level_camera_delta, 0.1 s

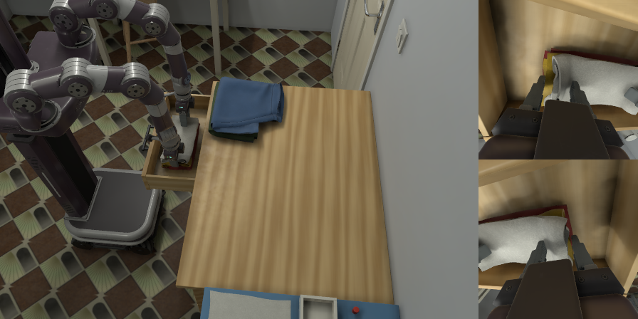R -271 1397 966, 1 99 16, -10 16 -98, 52. L -248 1398 1173, -2 99 -16, -10 -16 -98, 51. Base. Camera 2140, -1 83 57, 100 1 0

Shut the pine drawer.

R499486494490500501506 L500486506510499498506 B500500500
